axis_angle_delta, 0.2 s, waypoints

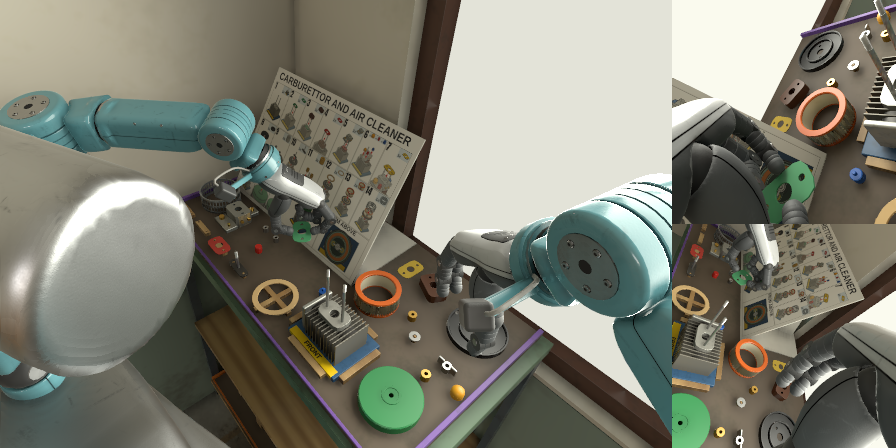R 403 -243 265, 0 0 -100, 76 65 0, 62, tips 15 10 125, 21 86 126, 4 89 125. L 535 59 130, 1 0 -100, -60 80 0, 16, tips 17 -25 107, 18 -67 108, 6 -44 65. Base. Camera 86 -267 620, 66 38 -64, 53 -85 4

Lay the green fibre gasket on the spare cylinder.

right position: 0.0 0.0 0.0; rotation: -0.26 0.42 -0.87 0.1; gripper: 5.4; thumb: 0.0 0.2 0.0; index: 0.0 -0.3 0.0; middle: 0.0 -0.3 0.0
left position: -2.6 -3.9 3.1; rotation: -0.02 0.04 1.00 12.6; gripper: 0.1; thumb: 0.1 -0.2 -0.1; index: 0.0 0.4 -0.1; middle: 0.0 0.0 0.1
base: 0.0 0.0 0.0
